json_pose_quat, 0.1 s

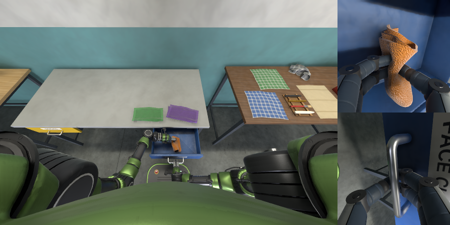R 207 -54 679, 77 0 -64, 64 0 77, 0, tips 0 -1 143, 12 0 144, -12 0 144. L 355 -36 733, 0 -58 -82, -1 -82 58, 4, tips 0 11 143, 12 -10 144, -12 -10 144. Base. Head 0 60. Camera 100 -1 1657, 50 0 -87, 0 -100 0
{"right": {"position": [0.207, -0.054, 0.679], "rotation": [0.301, 0.640, 0.641, 0.299], "gripper": 0.000, "thumb": [0.000, -0.001, 0.143], "index": [0.012, 0.000, 0.144], "middle": [-0.012, 0.000, 0.144]}, "left": {"position": [0.355, -0.036, 0.733], "rotation": [0.302, 0.953, -0.002, 0.001], "gripper": 0.004, "thumb": [0.000, 0.011, 0.143], "index": [0.012, -0.010, 0.144], "middle": [-0.012, -0.010, 0.144]}, "base": [0.000, 0.000, 0.000], "head": [-0.001, 1.047]}

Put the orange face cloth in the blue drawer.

{"right": {"position": [0.204, -0.053, 0.682], "rotation": [0.300, 0.641, 0.640, 0.299], "thumb": [0.000, 0.024, 0.124], "index": [0.012, -0.019, 0.132], "middle": [-0.012, -0.019, 0.132]}, "left": {"position": [0.355, -0.033, 0.731], "gripper": 0.000, "thumb": [0.000, -0.015, 0.127], "index": [0.012, 0.010, 0.134], "middle": [-0.012, 0.011, 0.135]}}
